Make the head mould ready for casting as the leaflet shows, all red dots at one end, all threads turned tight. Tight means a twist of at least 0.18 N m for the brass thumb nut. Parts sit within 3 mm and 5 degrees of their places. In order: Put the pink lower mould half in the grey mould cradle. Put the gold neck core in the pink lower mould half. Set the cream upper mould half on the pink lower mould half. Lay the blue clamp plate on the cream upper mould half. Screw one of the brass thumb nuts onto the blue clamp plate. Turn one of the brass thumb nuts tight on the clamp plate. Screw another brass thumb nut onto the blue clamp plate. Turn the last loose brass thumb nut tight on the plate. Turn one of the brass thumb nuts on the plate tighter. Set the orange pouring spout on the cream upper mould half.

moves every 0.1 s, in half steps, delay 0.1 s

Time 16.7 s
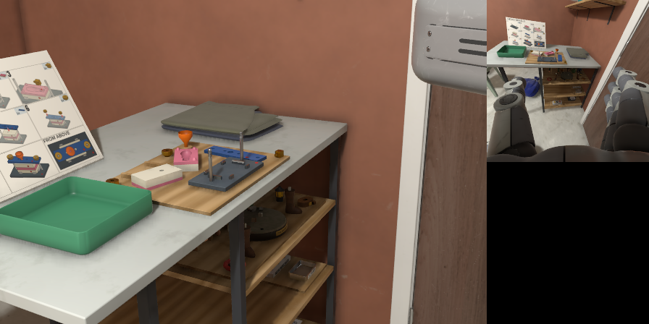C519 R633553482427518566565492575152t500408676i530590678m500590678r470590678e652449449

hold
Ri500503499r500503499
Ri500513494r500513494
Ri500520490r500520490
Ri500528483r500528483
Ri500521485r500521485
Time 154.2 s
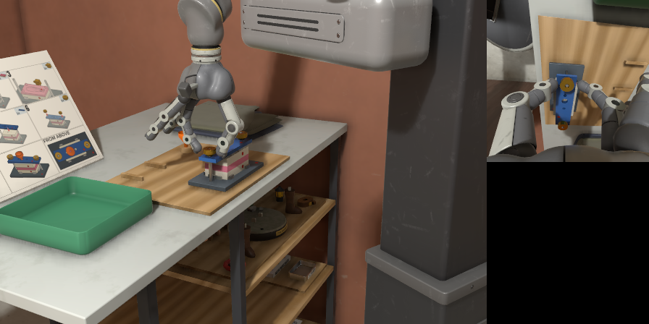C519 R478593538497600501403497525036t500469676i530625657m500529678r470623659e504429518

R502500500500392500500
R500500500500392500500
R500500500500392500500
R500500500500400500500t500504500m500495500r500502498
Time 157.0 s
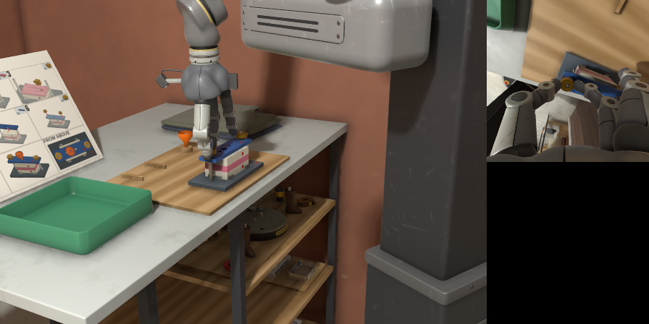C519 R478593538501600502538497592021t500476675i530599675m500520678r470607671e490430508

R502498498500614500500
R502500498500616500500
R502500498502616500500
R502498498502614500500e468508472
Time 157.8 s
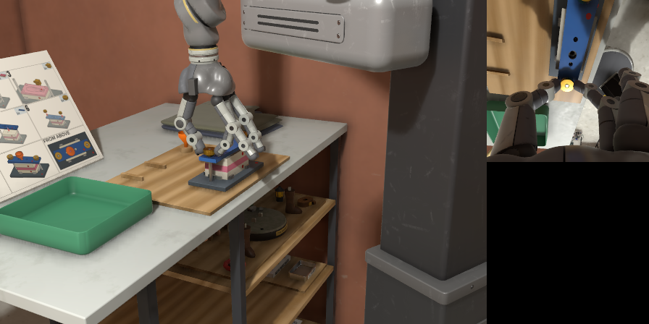C519 R479593538502600499583497444021t500475675i530599675m500519678r470607671e474435495

R500500498500616500500
R500500498500616500500
R500500498500614500500
R500500498500606500500e476520473
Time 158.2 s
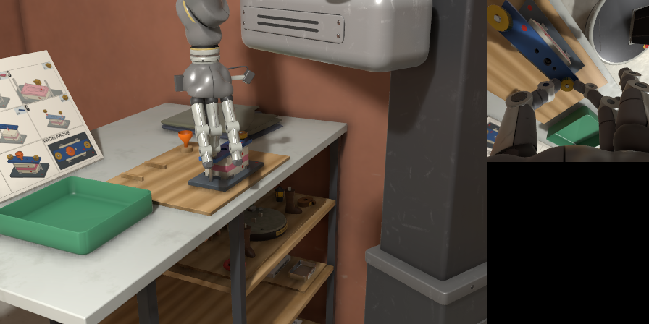C519 R478593538500600497509497400021t500475675i530599675m500519678r470607671e466441487

R500500500500566500500
R500498500500522500500
hold
hold
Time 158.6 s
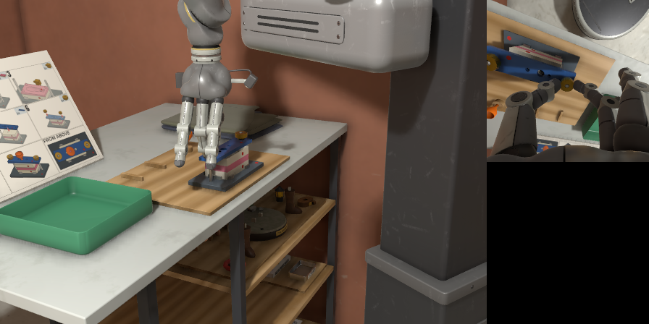C519 R478593538499600498479497402021t500475675i530599675m500519678r470607671e465442485

Rt500508498m500489496r500501499
R500500500502498500500t500503499m500496499r500501500
R500498500t500499500m500501500r500501500
R500496498500492500500t500498500m500502500
R500498500500452500500t500497500m500503500
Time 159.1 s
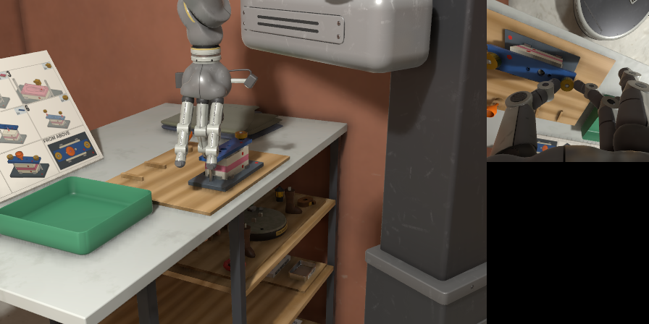C519 R478593537499600498483498402025t500473676i530599675m500521678r470607671e465442485

R502500500500408500500t500496500m500504500
R502500500500388500500t500495500i500512492m500506500r500508494
R500500500500386500500i500515491m500505500r500507495
R500500500500386498500t500499500i500516490r500513490
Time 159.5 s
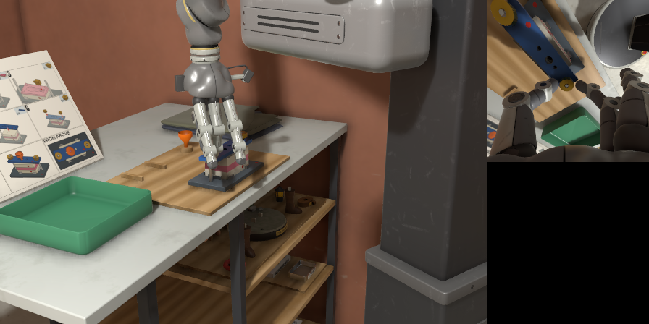C519 R479593537501600498557498418035t500469676i530608670m500527678r470608670e471437491

R500498502500386498500i500514489m500502500
R502498502500386500500
R502500502500386500500e547478543
R500500500500386500500i500507494
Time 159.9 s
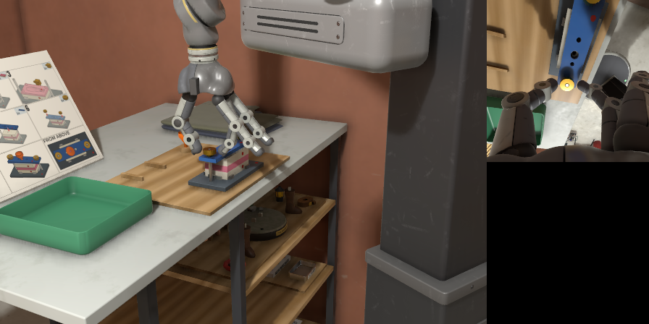C519 R479593538503600500600497491036t500469676i530617664m500528678r470615665e479433499

R498498500500386500500
R500500500498386500500r500505496
R500500500498386500500i500504496
R500500502500386500500r500505496
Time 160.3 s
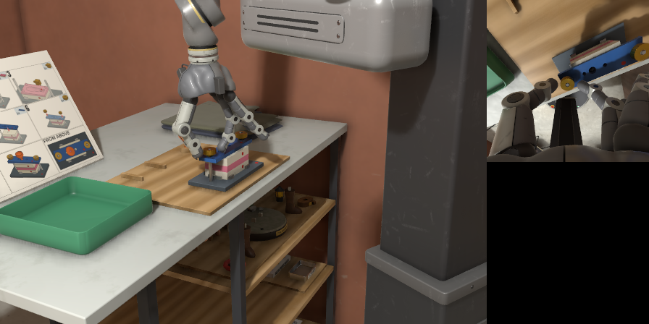C519 R479593538502600502570497572036t500469676i530623659m500529678r470617664e487430506

R500500502500386500500i500503497r500505496
R500500500500388500500i500503497r500505496
R500500500500386500500r500505495
R500500498500386500500
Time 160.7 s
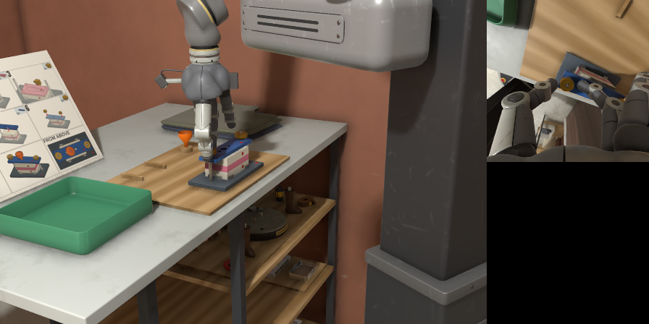C519 R478593538500600503489497599036t500469676i530621660m500529678r470622659e494429511

R500500498500386500500
R500500500500388498500i500503497
R500500500500386498500
R500500500500386500500
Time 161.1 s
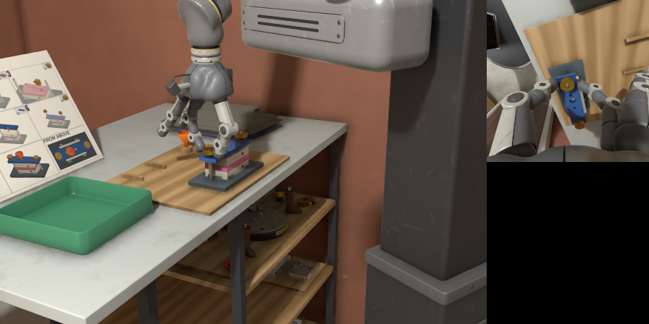C519 R478593538498600502416497554036t500469676i530620661m500529678r470624657e501429516

R500500500500388500500i500503497
R502500498500388500500
R500500498500386500500i500503497
R500500500500386498500i500503497
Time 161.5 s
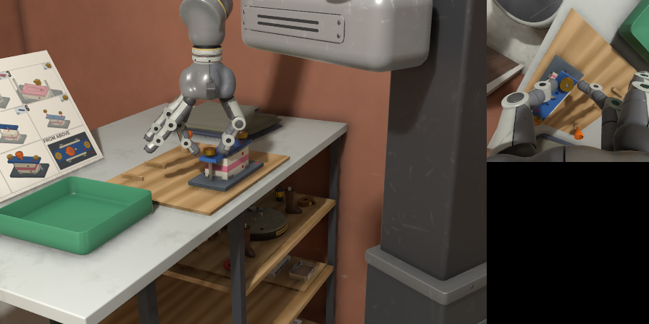C519 R478593537497600500405497470036t500469676i530619662m500529678r470625657e510430522

R500498502500394498500t500504500i500506494m500495500
R500500500500436500500t500505500
R500500500500478502500t500505500i500507494m500495500
Rt500505500m500495500
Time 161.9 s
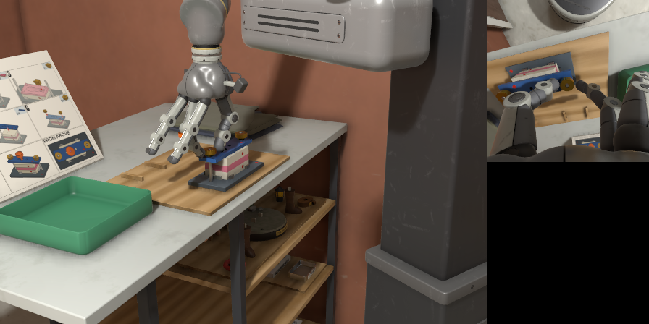C519 R478593538498600499432498427028t500472676i530620662m500524678r470625657e516432526

R500500500500502500500t500501500m500495500
Rm500495500
Rt500503499m500497499
Rt500507498i500499501m500492497r500497503
Rt500511497i500494505m500487495r500493506
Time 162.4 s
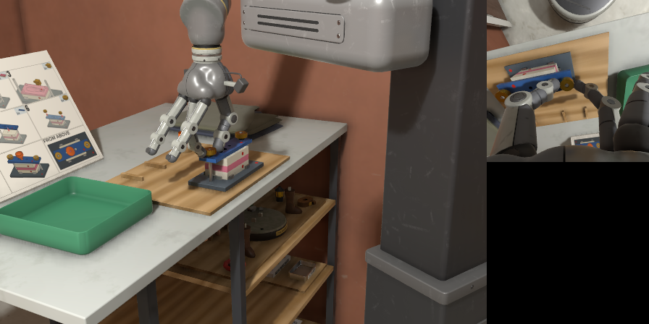C519 R478593538498600499431498427025t500473676i530624658m500521678r470625657e516432526

Rt500511496i500490508m500486494r500493506
R500498500500508500500t500511496m500485494r500492506
R500498500500550500500i500492506r500492506
R500500500500592500500i500492505r500492506
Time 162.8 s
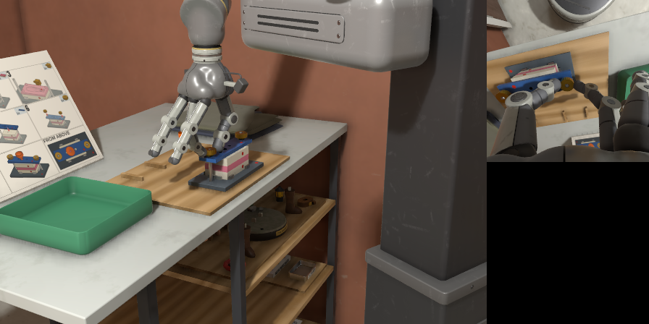C519 R478593538498600499426497433022t500475676i530615665m500520678r470616664e514432525

R500500500500612500500t500510497i500492505r500492505
R500498500500616500500i500492505r500492505
R500498500500616500500i500492505r500492505
R500498500500616500500i500493504r500492505
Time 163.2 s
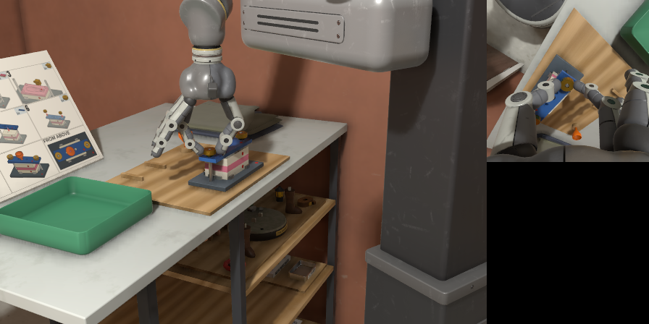C519 R478593538497600501401497511022t500475676i530605671m500520678r470606670e505430519

R500498500500616500500r500492504
R502500500500614500500
R502500500500616502500i500497501r500496502
R502498500500616502500r500497501
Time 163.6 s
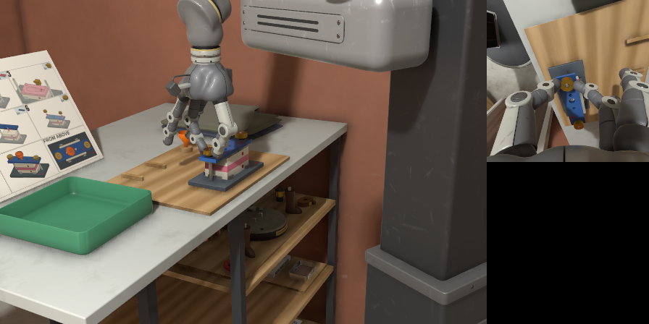C519 R478593538499600503446497584022t500475676i530600674m500520678r470598675e497429513

R502498500500614500500
R502500500500614500500i500497501r500498501
R502500500500616500500
R502498498500616500500
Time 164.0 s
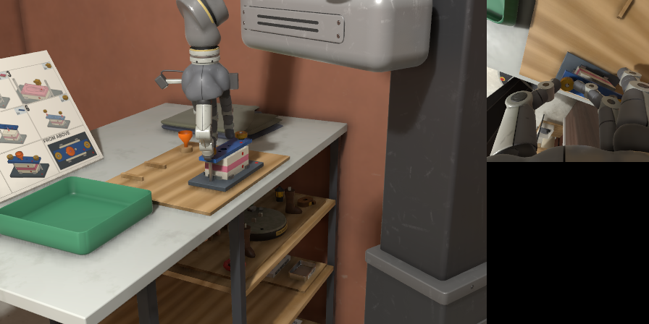C519 R478593538501600503532497595022t500475676i530596676m500520678r470595676e490430508

R500500498500614500500
R500500498500614500500
R500498498500614500500e468508474
R502500498500614500500
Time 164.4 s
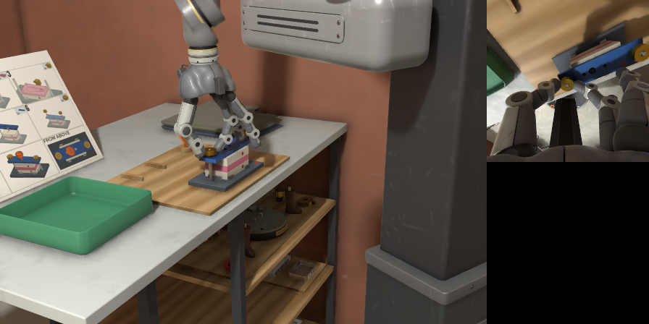C519 R479593538502600501594497535022t500475676i530595676m500520678r470595676e482431502

R502500500500616500500
R500498498500616500500
R500500498500614500500
R500500498500614500500
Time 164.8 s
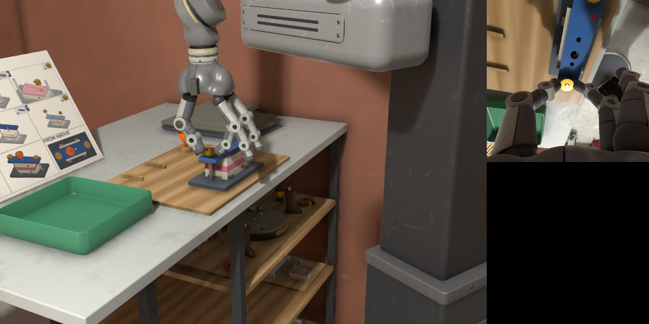C519 R479593538502600498586498450021t500475676i530595676m500520677r470595676e474435495

R500498498500614500500
R500500498500616500500
R500500500500616500500
R500500500500606500500
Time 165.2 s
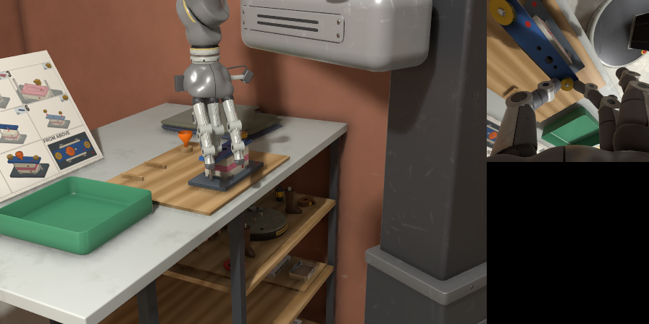C519 R478593538500600498515498401021t500475676i530595676m500520677r470595676e466441487

R500500500500566500500
hold
hold
hold
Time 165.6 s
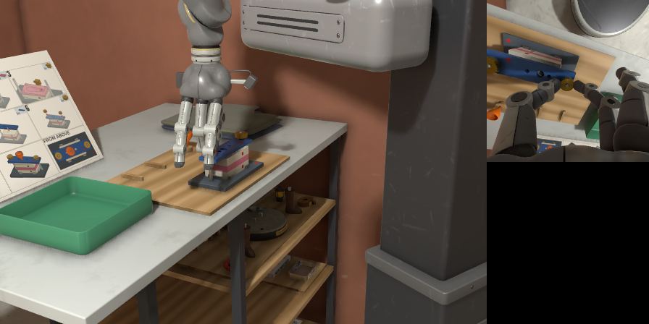C519 R478593538498600498475498403021t500475676i530595676m500520677r470595676e464443484

Rt500505499m500493498
Rt500501500m500499500
R502498498t500498500m500501500
R502498498500492498500t500497500m500502500
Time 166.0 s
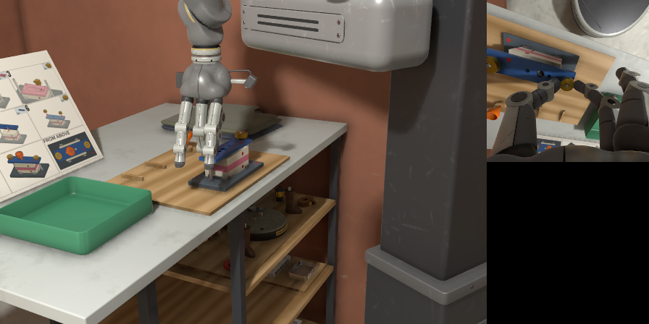C519 R478593538499600498476498403024t500474676i530595676m500521678r470595676e464443484

R500500500500452498500t500496500m500504500
R500500500500408500500t500496500i500509496m500506500r500509496e528476530
R502498500500388500500t500496499i500517491m500506500r500517491
R502498502500384500500t500498499i500517490r500522486
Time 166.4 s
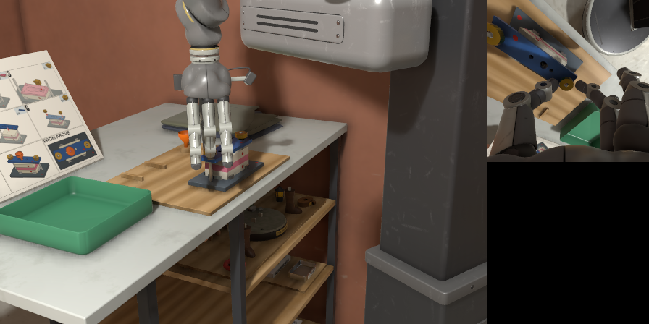C519 R479593537501600498533498406034t500469676i530603672m500526678r470603673e468439489

R500500502500384500500t500500499i500516489r500519487
R500500500500386500500t500501500i500514489r500513490
R500500500500386500500i500511492r500508494
R502500502500386500500i500507495
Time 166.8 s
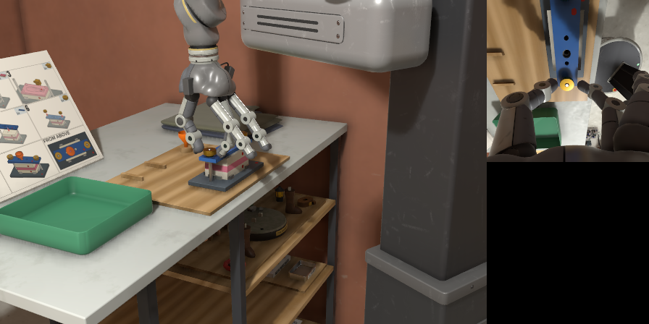C519 R479593538502600500594498466036t500469675i530621660m500528678r470622659e476434496

R500500502500386500500r500502498
R500500500500386500500
R500498500500386500500i500501499r500503497
R500498500500386500500
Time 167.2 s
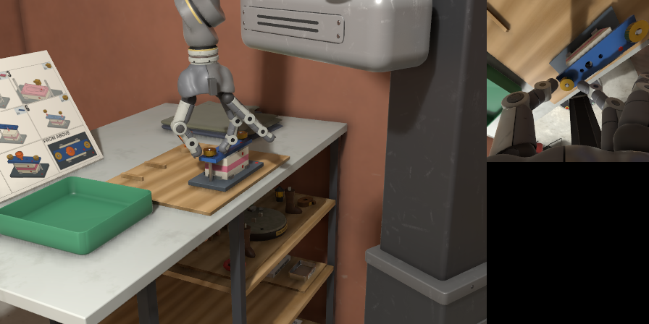C519 R479593538502600502586497552036t500469676i530623659m500528678r470622660e485431504

R500500502500386500500
R500500502500386498500
R500500500500386498500
R498500498500386500500
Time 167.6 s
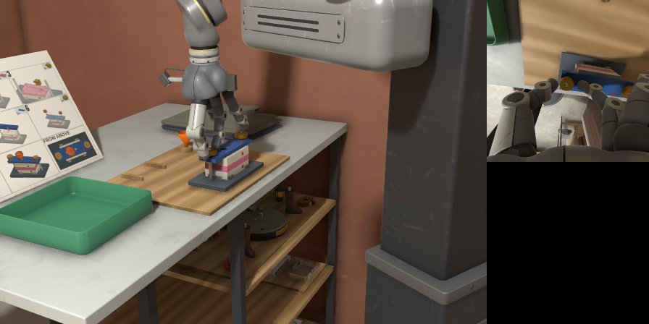C519 R478593538501600504514496599036t500469676i530623658m500528678r470622659e491429509

R500500498498386500500
R500500500500386500500
R500500500500386500500
R500500498500386498500
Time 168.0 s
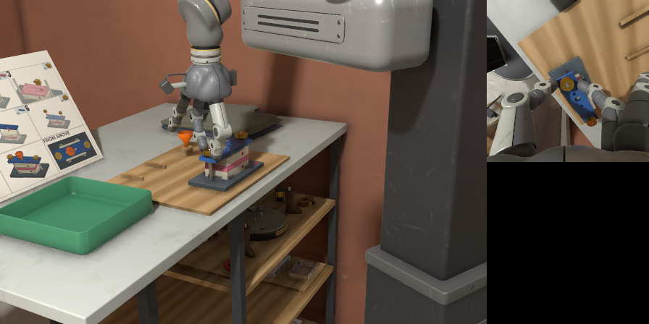C519 R478593538498600503432497573036t500469676i530623658m500528678r470622659e499429515

R500500500500388498500
R500500500500386500500
R502500500500386500500
R502500500500386500500
